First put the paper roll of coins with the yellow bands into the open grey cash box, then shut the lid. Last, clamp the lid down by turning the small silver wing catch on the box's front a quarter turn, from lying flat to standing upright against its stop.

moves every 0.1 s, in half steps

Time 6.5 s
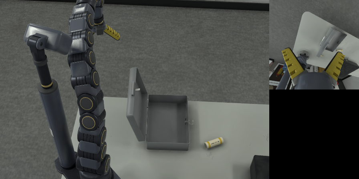C547 R464716515500600500597500524088e460657467

R500500500500500500460
R511508494497496500460
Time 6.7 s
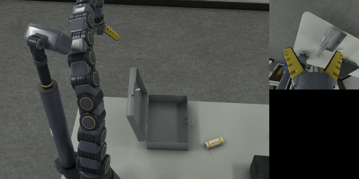C547 R464716514500600500597500524076e460657467

R529520488493492500460
R551536481488484501500
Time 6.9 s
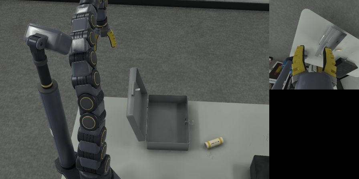C547 R467718513500600498596501526050e461657467

R570550477485476504500
R582558476483472508500
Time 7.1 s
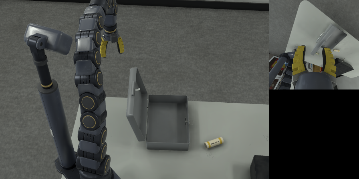C547 R477725510498600490593505537046e466659469

R585560476480468510500
R585558473482464513500
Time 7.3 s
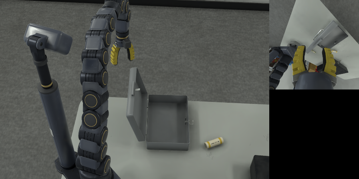C547 R484730508496599485589511545046e474663472

R585560473485462516500
R587560472486462521500
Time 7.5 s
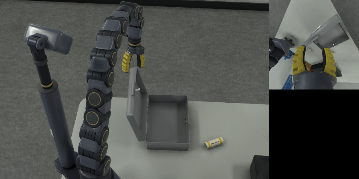C547 R496738504491597476578521559046e483667474

R587558472489462521500
R587560472494460525500
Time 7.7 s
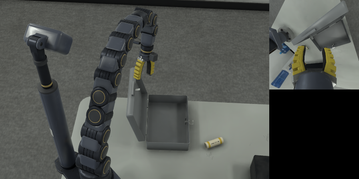C547 R503743502488595472570528566046e492672477

R587558472498460527500
R585558470502460529500
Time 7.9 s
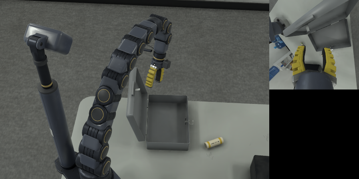C547 R515751498481593469552537577046e502677478

R584554469507460530500
R585556466509460528500
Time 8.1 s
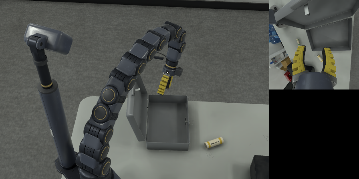C547 R524757494475591468535539585046e511683477

R586556468515460526500
R586556468518462524500
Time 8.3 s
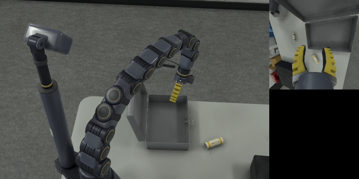C547 R534763490470591470518536591046e520690476

R586554465521464521500
R586554465523464517500
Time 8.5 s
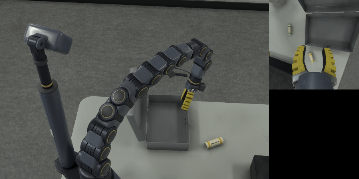C547 R543769486467590473503529596046e528696473

R585554463524466515500
R584554462524468512500
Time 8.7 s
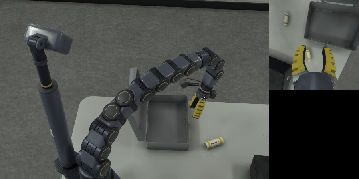C547 R553775482465591477490520597046e535703470

R584554459524468509500
R583552460524472505500
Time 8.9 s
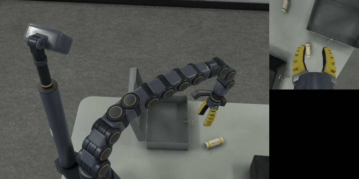C547 R562781477465592482478511597046e542710466

R577554459520474503500
R562546466516480501500
